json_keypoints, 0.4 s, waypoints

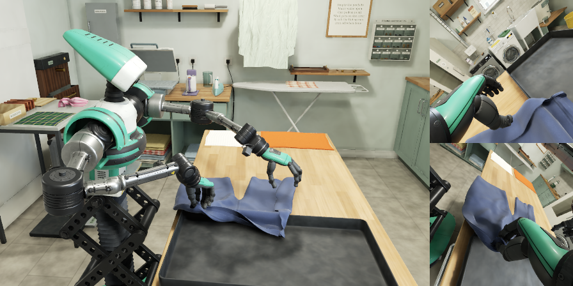R 357 -200 239, 0 0 -100, 34 94 0, 0, tips 17 45 121, 23 61 126, 4 58 125, -12 54 122, -28 56 109. L 657 -109 289, 24 -4 -97, -96 16 -24, 60, tips 15 -9 124, 21 -84 126, 4 -84 125, -12 -85 122, -28 -87 109. Base. Camera 518 -1240 879, -9 93 -37, 100 9 0
{"right": {"points": [356.8, -199.9, 359.0, 353.9, -209.3, 239.0, 360.8, -190.5, 239.0], "thumb": [17.3, 45.3, 121.4], "index": [22.6, 61.4, 125.9], "middle": [3.6, 58.0, 124.9], "ring": [-12.3, 54.0, 121.8], "little": [-27.6, 55.5, 109.1]}, "left": {"points": [628.3, -104.5, 405.9, 618.8, -102.8, 279.8, 695.0, -115.9, 299.1], "thumb": [15.3, -9.4, 124.0], "index": [20.9, -84.1, 125.7], "middle": [3.9, -84.1, 125.2], "ring": [-12.1, -84.5, 121.9], "little": [-27.7, -87.0, 109.3]}, "base": [0.0, 0.0, 0.000]}

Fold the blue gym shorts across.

{"right": {"points": [356.4, -201.4, 361.3, 342.6, -241.1, 241.3, 371.3, -161.9, 241.3], "thumb": [15.0, 6.4, 123.9], "index": [21.1, 85.6, 124.6], "middle": [3.6, 84.7, 125.3], "ring": [-12.3, 82.3, 121.9], "little": [-28.1, 85.6, 109.7]}, "left": {"points": [627.5, -58.0, 406.1, 616.5, -56.1, 280.2, 693.3, -66.4, 298.5], "thumb": [15.3, -9.6, 124.0], "index": [21.6, -84.0, 125.2], "middle": [3.9, -84.1, 125.1], "ring": [-12.1, -84.7, 121.9], "little": [-27.1, -86.2, 109.1]}, "base": [0.0, -0.2, 0.000]}
